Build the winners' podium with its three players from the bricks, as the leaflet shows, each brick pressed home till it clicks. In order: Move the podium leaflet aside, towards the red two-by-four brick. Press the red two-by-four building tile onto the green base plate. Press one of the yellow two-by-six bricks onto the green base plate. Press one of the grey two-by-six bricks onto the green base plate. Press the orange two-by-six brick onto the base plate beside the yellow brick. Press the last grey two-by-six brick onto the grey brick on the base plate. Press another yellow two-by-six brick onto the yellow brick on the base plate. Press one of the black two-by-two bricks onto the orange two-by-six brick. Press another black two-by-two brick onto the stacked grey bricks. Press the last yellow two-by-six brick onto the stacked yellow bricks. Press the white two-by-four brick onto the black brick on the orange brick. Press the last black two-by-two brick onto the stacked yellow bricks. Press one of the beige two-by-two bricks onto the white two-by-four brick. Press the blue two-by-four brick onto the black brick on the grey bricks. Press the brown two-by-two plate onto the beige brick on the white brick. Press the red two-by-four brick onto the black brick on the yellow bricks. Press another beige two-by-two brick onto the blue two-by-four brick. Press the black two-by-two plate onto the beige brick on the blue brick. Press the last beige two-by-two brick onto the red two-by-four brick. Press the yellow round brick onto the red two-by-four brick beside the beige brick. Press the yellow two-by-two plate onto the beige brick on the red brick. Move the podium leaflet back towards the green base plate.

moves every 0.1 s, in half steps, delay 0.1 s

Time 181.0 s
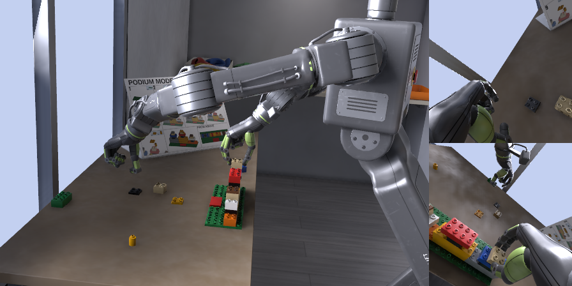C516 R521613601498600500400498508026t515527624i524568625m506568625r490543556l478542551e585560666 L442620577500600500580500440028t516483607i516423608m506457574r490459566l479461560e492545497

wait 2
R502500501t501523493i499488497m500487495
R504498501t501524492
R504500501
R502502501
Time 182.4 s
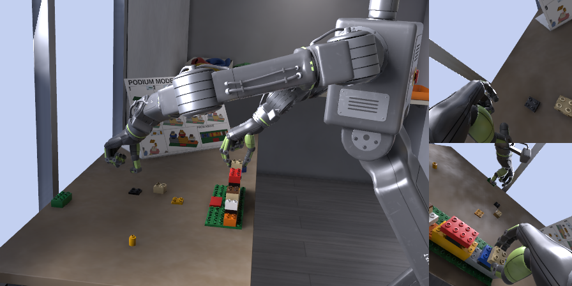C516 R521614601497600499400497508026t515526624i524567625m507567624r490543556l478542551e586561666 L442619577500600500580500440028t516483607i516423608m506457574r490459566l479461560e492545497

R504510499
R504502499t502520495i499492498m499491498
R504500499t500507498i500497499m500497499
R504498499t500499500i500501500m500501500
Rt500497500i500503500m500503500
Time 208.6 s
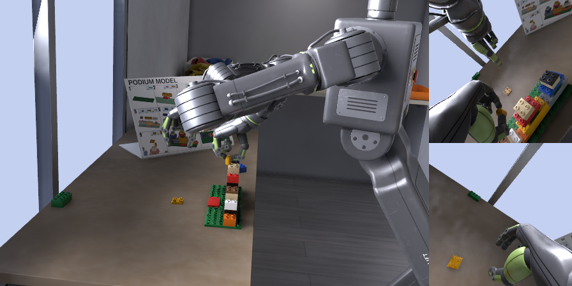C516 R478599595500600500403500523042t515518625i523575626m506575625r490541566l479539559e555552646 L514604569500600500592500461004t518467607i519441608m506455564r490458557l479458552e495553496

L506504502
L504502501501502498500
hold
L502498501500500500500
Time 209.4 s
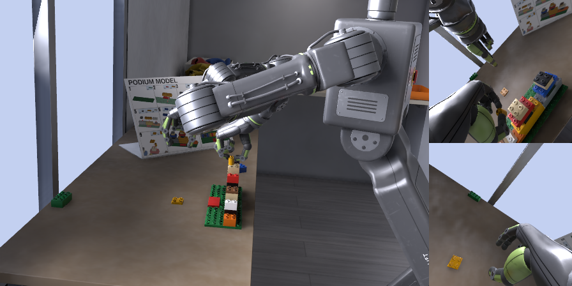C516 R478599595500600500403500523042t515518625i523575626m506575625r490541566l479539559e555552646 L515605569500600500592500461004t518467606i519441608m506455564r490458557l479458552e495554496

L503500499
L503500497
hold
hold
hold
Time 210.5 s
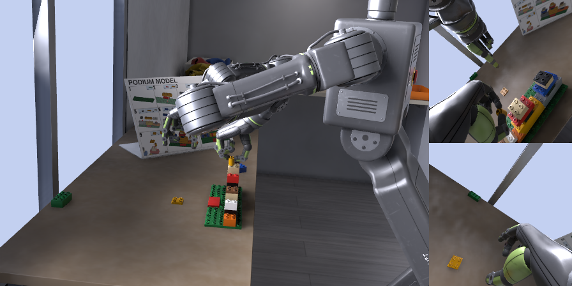C516 R478599595500600500403500523060t515497625i518598626m505546594r490541566l479539559e555552646 L515605569500600500592500461004t518467606i519441608m507455563r490458557l478458551e495554496

Rm501498491
Rm500500495
Rm500500495
L504504501499500504500
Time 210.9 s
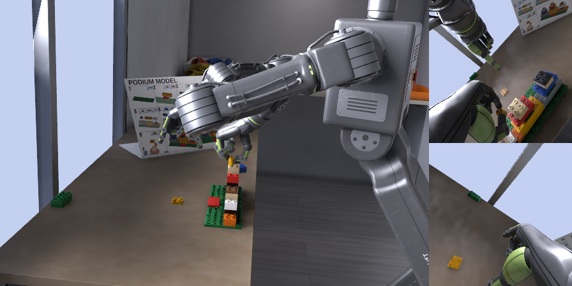C516 R478599595500600500403500523071t515488623i515606624m506543577r490541566l479539559e555552646 L515605569500600500592500461004t518467606i519441608m507455563r490458557l478458551e495554496

L503512503498500508500
L503518505497500510500
L503520505
L503518503
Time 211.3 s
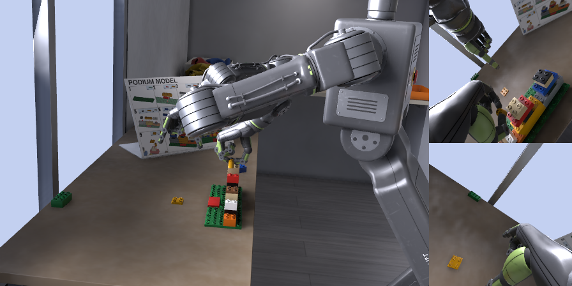C516 R478599595500600500403500523072t515488623i515606624m506543574r490541566l479539559e555552646 L515608570496600499592504461004t518467606i519441608m507455563r490458557l478458551e496556498

L504512501
L504508501
L502506501
L502504501
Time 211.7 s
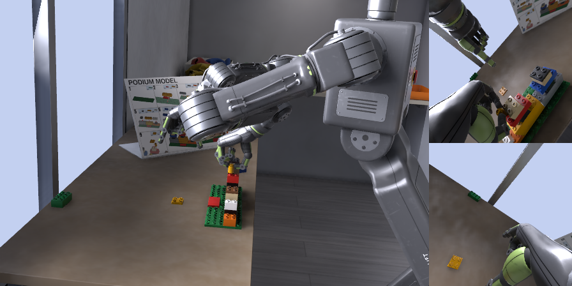C516 R478599595500600500403500523072t515488623i515606624m506543574r490541566l479539559e555552646 L515611570495600499592504461004t518467606i519441608m507455563r490458557l478458551e496558499

Lt499496498i501507496r500499499
hold
Lt499495498i501508496m500500499
Lt500494497i501509496
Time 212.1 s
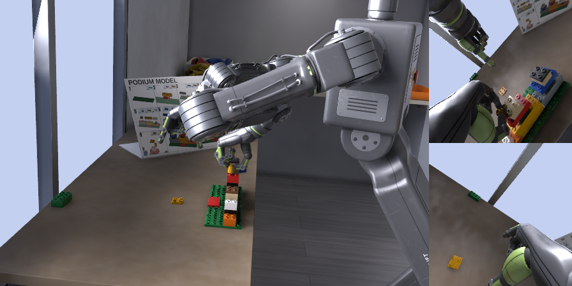C516 R478599595500600500403500523072t515488623i515606624m506543574r490541566l479539559e555552646 L515611570495600499592504461004t518467607i519441608m507455563r490457556l478458551e496558498

Lt500493497
L504500499
L506498500
L506500500
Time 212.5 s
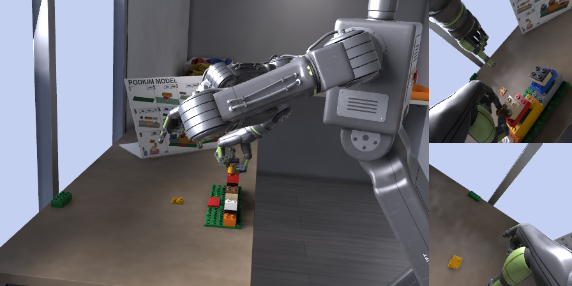C516 R478599595500600500403500523072t515488623i515606624m506543574r490541566l479539559e555552646 L515611570495600499592504461004t518467607i518441608m507455563r490457556l478458551e496558499

L504502499
hold
hold
hold
L504500501
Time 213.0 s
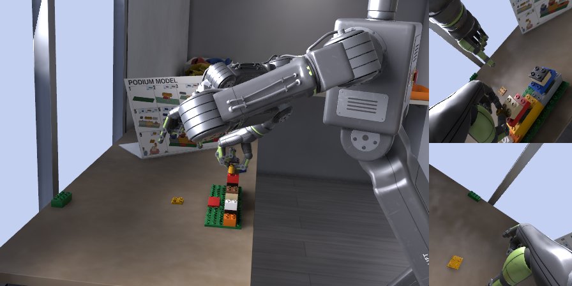C516 R478599595500600500403500523072t515488623i515606624m506543574r490541566l479539559e555552646 L515611570495600499592504461004t518467607i518441608m507455563r490457556l478458551e496558499

L504498501
hold
L502500501
L502504501t500496498i501507496
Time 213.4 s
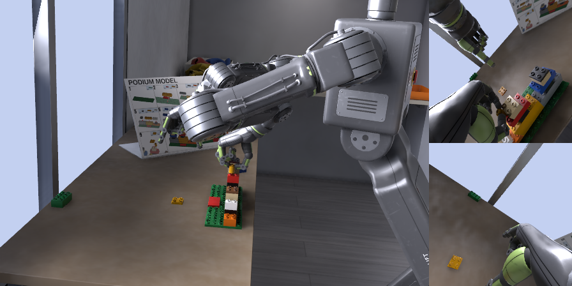C516 R478599595500600500403500523072t515488623i515606624m506543574r490541566l479539559e555552646 L516611570495600499592504461004t518467607i518441608m507455563r490457556l478458551e496558499

L502508501t500497498i501506497
L502512501t500496498i501507497
L502514501t500495498i501507497e500500500
Lt500494497i502508497e499498502
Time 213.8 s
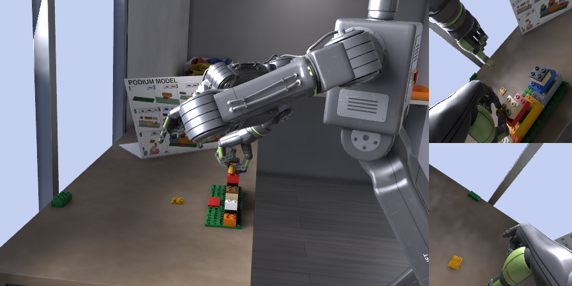C516 R479599595500600500403500523072t515488623i515606624m506543574r490541566l479539559e555552646 L515611570495600500592505461005t518468607i518442607m507455563r490457556l478458551e496558499

Lt500493496
L504512499
hold
Li500508498
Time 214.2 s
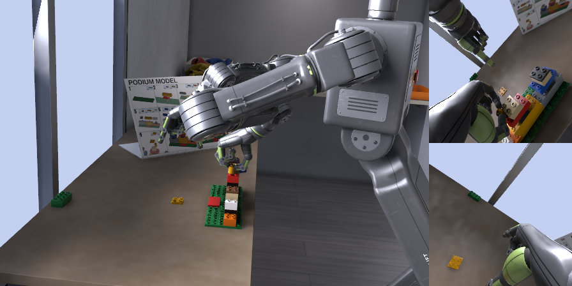C516 R478599595500600500403500523072t515488623i515606624m506543574r490541566l479539559e555552646 L515611570494600500592505461005t518468607i520442606m507455563r490457556l478458551e496558499

L504504501498500499500
L502496501500500500500
L501492498
L499492497
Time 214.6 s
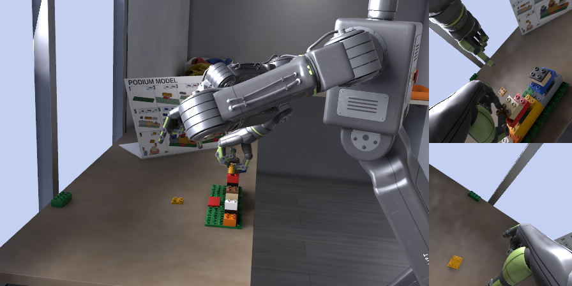C516 R478599595500600500403500523072t515488623i515606624m506543574r490541566l479539559e555552646 L515611570494600500592505461004t518468607i518441608m507455563r490457556l478458551e496557499

Lt500495497i501506497
L502496501t500497498i501504498
L504496501m500500501r500500501l500500501
Lm500500502r500501501
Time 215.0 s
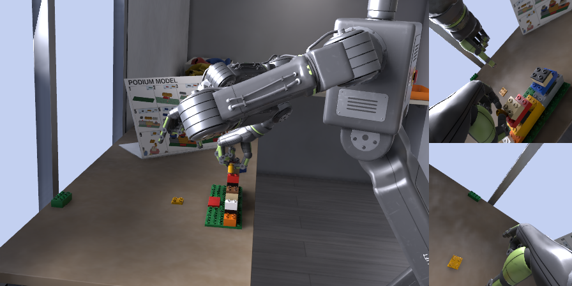C516 R478599595500600500403500523072t515488623i515606624m506543574r490541566l479539559e555551646 L515610570495600500592505461004t518468607i518441608m507455563r490457556l478458551e496557499

hold
hold
L502498501503500497500
L504498501504500493500
L504500499504500493500
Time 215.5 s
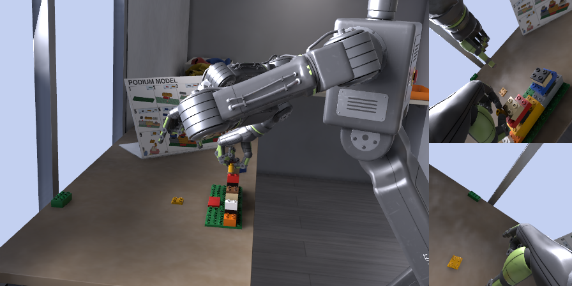C516 R478599595500600500403500523072t515488623i515606624m506543574r490541566l479539559e555551646 L515610571496600501592504461004t518468607i519441608m507455564r490458557l478458552e496557497

L504504499
L502504501
L502504501
hold
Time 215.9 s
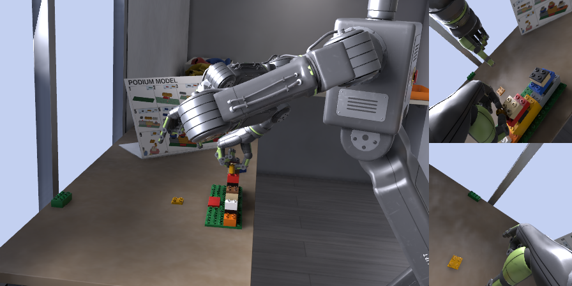C516 R478599595500600500403500523072t515488623i515606624m506543574r490541566l479539559e555551646 L516611570499600503592502461004t518467607i519441608m507455564r490458557l478458552e496558496

Li501505498
Lt500496497i501506497
Lt500495497i501507497m500500499r500499499
Lt500494496i501508496l501500499
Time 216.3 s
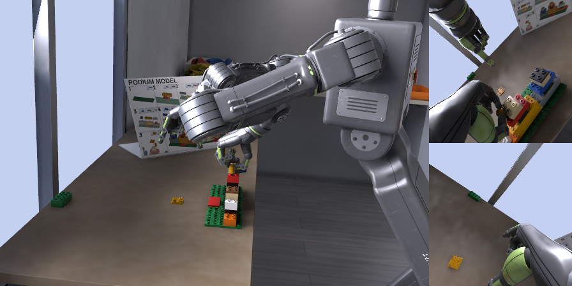C516 R478599595500600500403500523072t515488623i515606624m506543574r490541566l479539559e555551646 L516611570498600503592502461004t518467607i519441608m507455564r490458557l478458552e496558496

L500500500t500493496i501509496
L500498500m500500499l500500499
hold
L500500500t500494497i502508497
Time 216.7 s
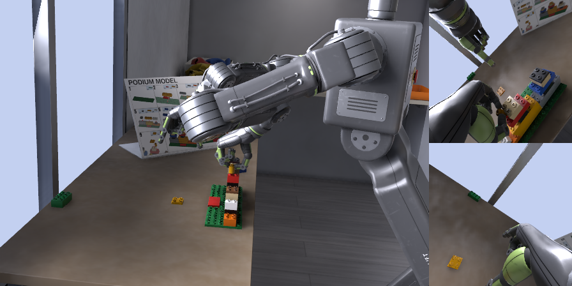C516 R478599595500600500403500523072t515488623i515606624m506543574r490541566l479539559e555551646 L515611571499600503592502461004t518467607i518441608m507455563r490457556l478458551e496557496

L500504500t500497498i501505498
L502508501l501500501
L502512501t499496497
L502514501t500495497i501506498
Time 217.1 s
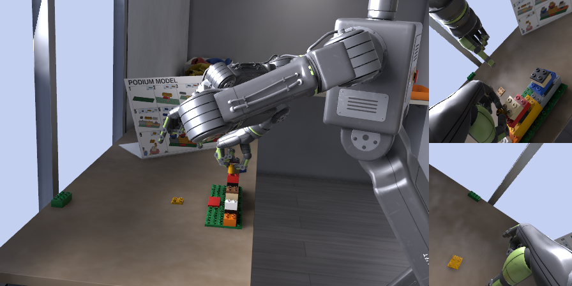C516 R479599595500600500403500523072t515488623i515606624m506543574r490541566l479539559e555551646 L515611571498600503592503461004t518468607i519442607m507455563r490457556l478458551e497558496

L502514501t500494496
Lt500493496i501507498l500500499
Lt500492496i501508498
hold
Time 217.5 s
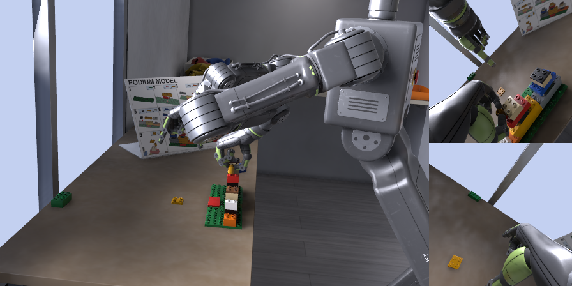C516 R479599595500600500403500523072t515488623i515606624m506543574r490541566l479539559e555551646 L515611571498600504592503461005t518468607i519442606m507455563r490457556l478458551e497558496

Lt500490494i501509497
L504518499t501484491i502515494m500500501l500500501
L504524499t502481488i503517491
L504524499t502481489i503518491
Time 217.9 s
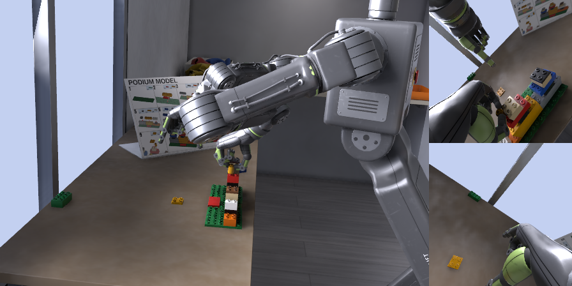C516 R479599595500600500403500523072t515488623i515606624m506543574r490541566l479539559e555551646 L515611571497600504592504461005t518468607i519442606m507455563r490457556l478458551e497558495

Lm500500499
Ll501500499
hold
L504520499t501482490i502516494
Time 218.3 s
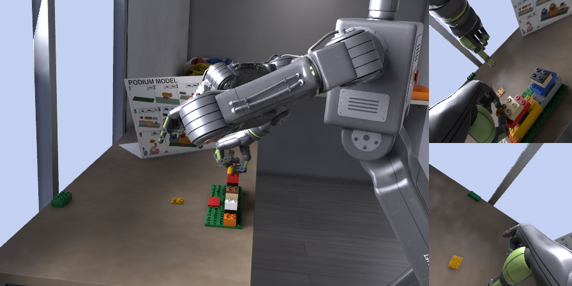C516 R479599595500600500403500523072t515488623i515606624m506543574r490541566l479539559e555552646 L515612571497600505592504461005t518468607i519442605m507455563r490457556l478458551e497558495

L504508499498500499500t501485491i502514495e499498504
L503496499500500500500t501487493i502512497
L502494501t501488494i501511496
L502494501t500490495
